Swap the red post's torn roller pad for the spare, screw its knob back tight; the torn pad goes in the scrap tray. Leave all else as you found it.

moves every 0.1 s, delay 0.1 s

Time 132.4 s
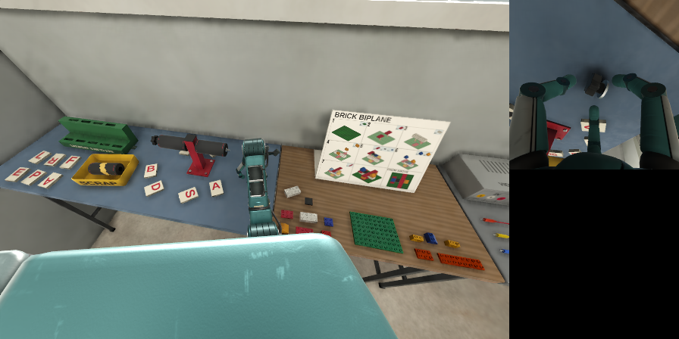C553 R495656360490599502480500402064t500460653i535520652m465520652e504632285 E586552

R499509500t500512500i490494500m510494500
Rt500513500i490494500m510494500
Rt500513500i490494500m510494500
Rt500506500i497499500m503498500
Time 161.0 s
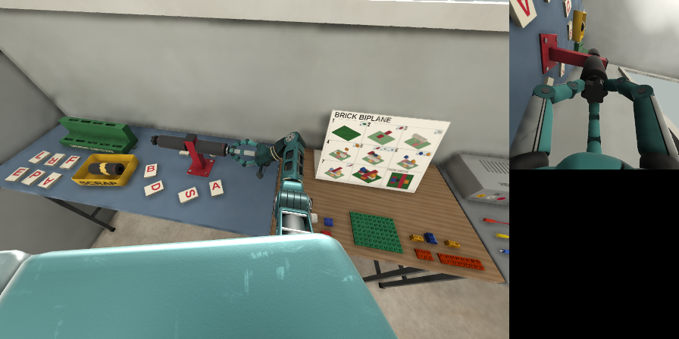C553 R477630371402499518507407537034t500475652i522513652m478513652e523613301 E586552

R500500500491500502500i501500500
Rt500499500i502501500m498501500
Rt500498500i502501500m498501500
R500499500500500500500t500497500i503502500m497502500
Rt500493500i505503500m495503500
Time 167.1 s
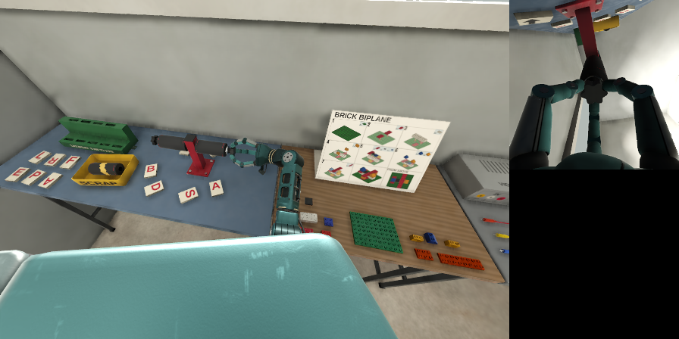C553 R477630371402500518488426434034t500475651i521512651m478513652e520631286 E586552

R500500500442500510500
R500500500445500510500
R500500500449499509500
R500500500459499507500t500504499i495497498m506497498
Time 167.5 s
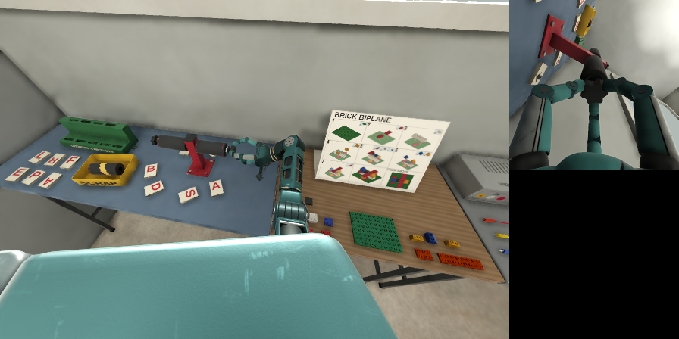C553 R477630371402499519502400509034t500475651i522512651m478513652e522619298 E586552

R500500500474500504500t500501500i499500500m501500500
R500500500488500502500t500499500i501500500m499500500
Rt500498500i501501500m498501500
Rt500498500i501501500m498501500
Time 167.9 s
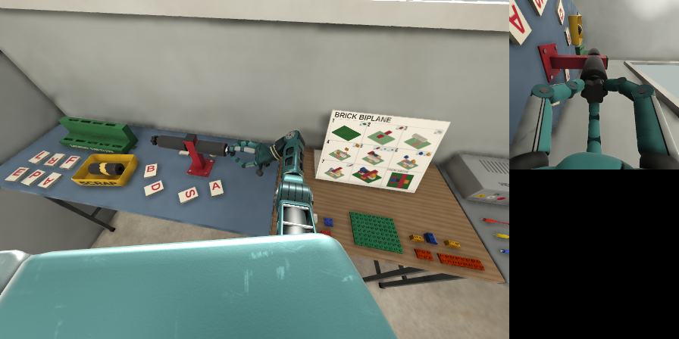C553 R477630371402500518509413549036t500474652i523513652m477513652e524607305 E586552

Rt500497500i502501500m498501500
Rt500495500i505503500m495503500
Rt500495500
R500499500510500498500
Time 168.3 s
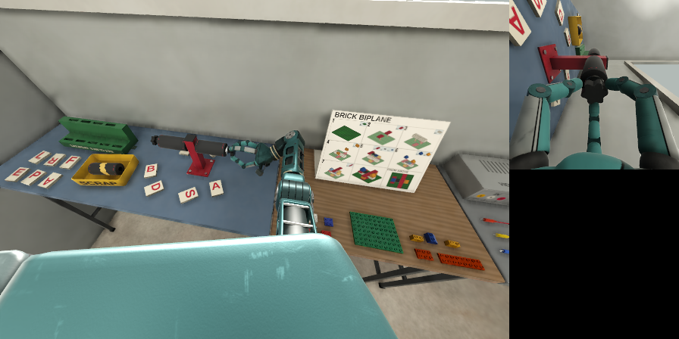C553 R477630371402500518509413549044t500469652i526515652m474515652e524607305 E586552

R500499500526500495500t500498501i502501501
R500500499540500493500
R500500499551500491500t500499501i501501501
R500500500558500490500t500499500m499500500
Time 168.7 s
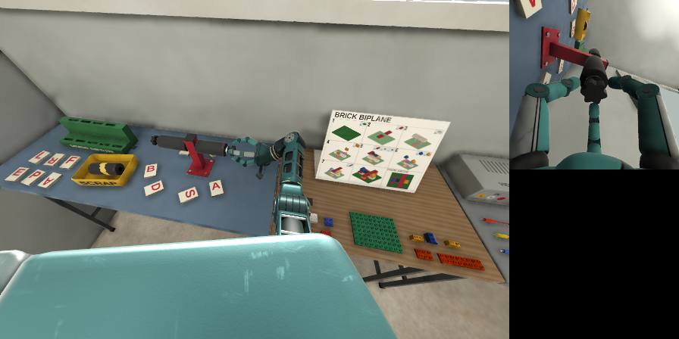C553 R477630371402500518502401510050t500466653i529517653m471517652e523616299 E586552

R500500500560500489500
R500500499561500489500
R500500499561500489500
R500500499559501489500
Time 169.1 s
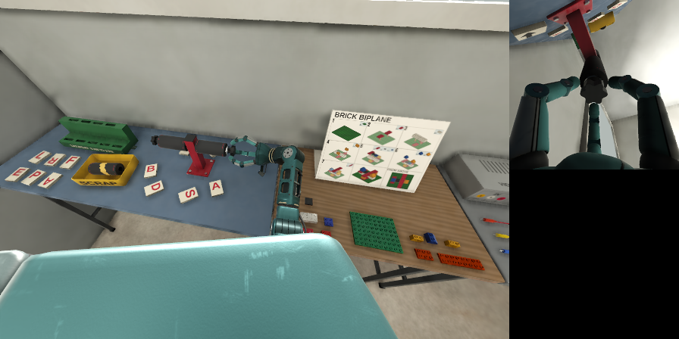C553 R477630371401500517488429431052t500466652i529517653m471517652e520630287 E586552

R500500500553501491500
R500501500547501492500t500502500i498499500m501500501
R501501501534501494500t500507500i493496500m505497501
R501501501519501496500t500512500i490494500m510494500
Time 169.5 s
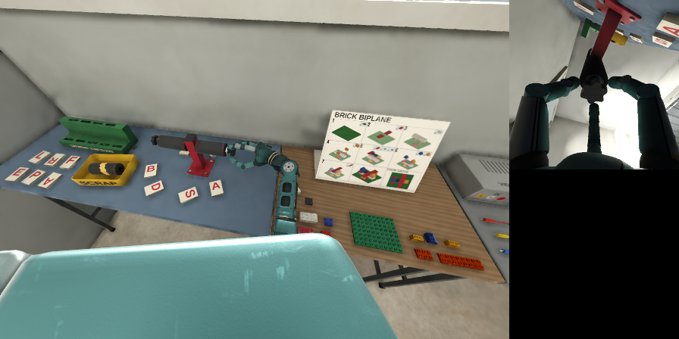C553 R477630371402500518482495402050t500467652i529517653m471517652e519636279 E586552

R501500501508500499500t500503499i495497498m504497498
R500500500501500500500t500501500i498499500m502499500
R499500499486500503500t500502500i497498499m502499500
R499500499469499506500t500507499i492495498m507496499
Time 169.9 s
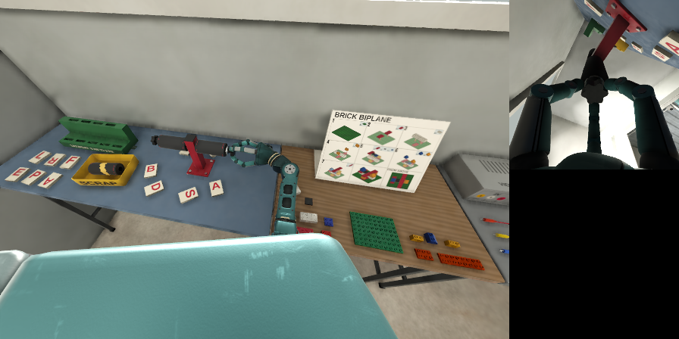C553 R477630371402501519481504402038t500473652i524514653m476514652e519637279 E586552

R500500500457500508500t500510497i488493495m512493496
R500499500450500509500t500509497i490494496m509495496
R500499500445500510500i490494496m509495496
R500499500442500511500t500510496i489493495m511494495
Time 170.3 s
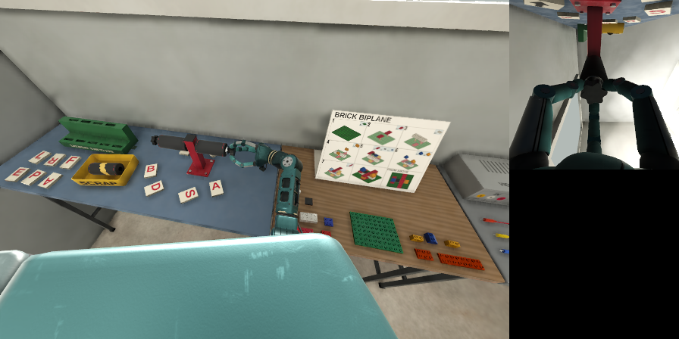C553 R477630371402500518486435425034t500474653i522512652m478513652e520633284 E586552

R500500500441500511500t500511496i487493495m512493495
R501500500442500510500i487492494
R501500500444499510500
R500500500447499509500m512493494
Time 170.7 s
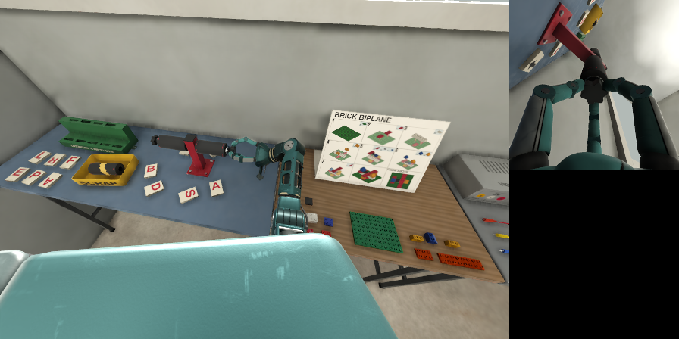C553 R477630371402500518500400497034t500475652i522512652m478513652e522621296 E586552

R501500500451500509500t500509496i489493495m510494495
R500500500464500506500t500504498i495497498m504497498
R500500500480500503500t500499500i501500500m499500500
R501500500492499501500t500499500
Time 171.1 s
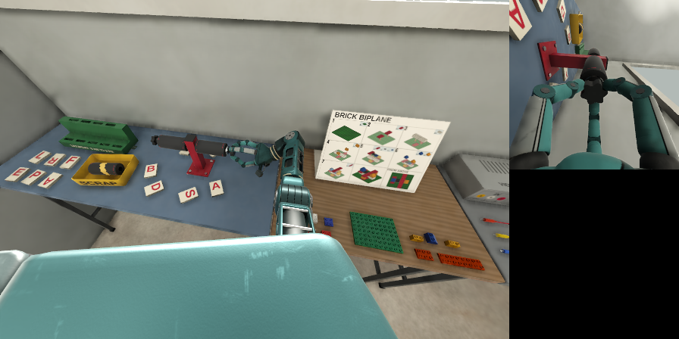C553 R477630371402500518509412546035t500474652i522513653m478513652e523609303 E586552

Rt500498500i501501500m499501500
R500500500502500500500t500498500i502501500m498501500
R500500500505500499500t500496500i504502500m496502500
R500500500517500497500t500494500i506504500m494503500
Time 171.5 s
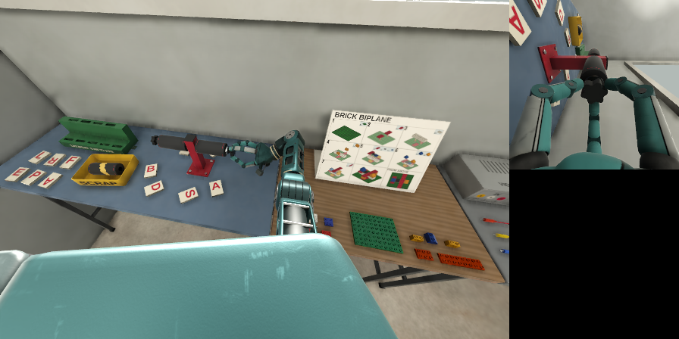C553 R477630371402500518509413548039t500472653i524514653m476514652e524606305 E586552

R500499500532500494500
R500500499546500492500
R499499499555500490500
R500500499560500489500
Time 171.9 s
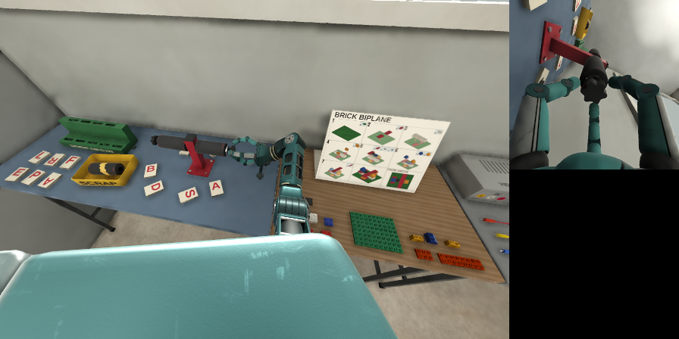C553 R477630371402500517500400500051t500466652i530517653m471517652e522617298 E586552

R500499500561500489500
R500500500561500490500
R500500499561500490500
R500500499556501490500
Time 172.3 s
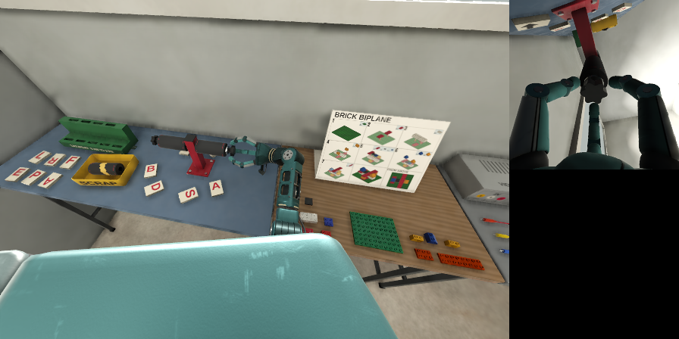C553 R477630371401500517487437423052t500466652i530517653m471517652e520631286 E586552

R501500500550501491500
R500501501541501493500t500505500i495497500m504498500
R501502501526501496500t500510500i490494500m509495500
R500501501513501498500t500502499i496498499m503498499
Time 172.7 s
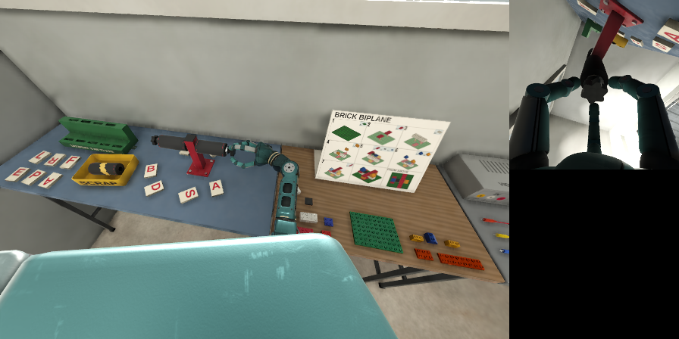C553 R477630371402500518482499402048t500469653i528516653m472516653e519637279 E586552

Rt500506498i492495497m508495497
R499500499495500501500t500503500i499499499m503498500
R499500499478499504500t500503501i501500500
R500500499463499507500t500498500i499500500m500500501
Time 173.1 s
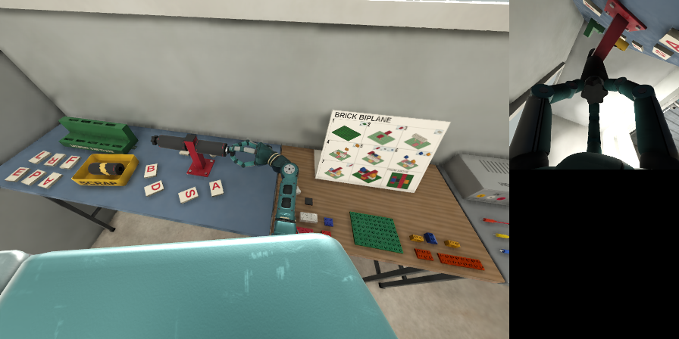C553 R477630371402500518482493402036t500474653i523514652m477513652e519637279 E586552

R500500500452500509500t500503498i494496498m504498498
R499500500446500509500t500505497i492495497m506496496
R500499501443500510500m506496497
R500500501442500510500t500507498m507496497
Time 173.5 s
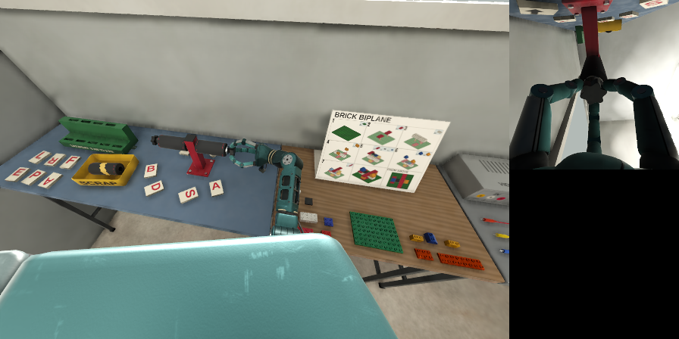C553 R477630371402500518486435425035t500473652i522513652m478513652e520634283 E586552

R501500501442500510500t500507498i492495497m508495497
R501500501442500510500t500508497i491494496m509494496
R500500501445500510500t500508497i490494496m510494496
R500500500449500510500
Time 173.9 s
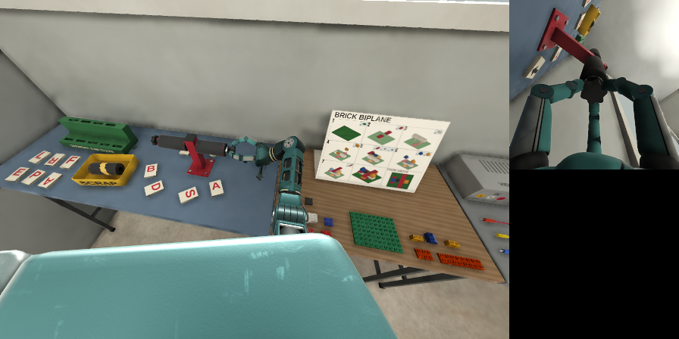C553 R477630372402500518499400498035t500474652i522513652m478513652e522622295 E586552

R501500500457500508500t500505499i494496498m506496498
R500500500472500505500t500501500i499499500m501499500
R500500500487500502500t500499500i501500500m499500500
Rt500498500i501501500m499501500
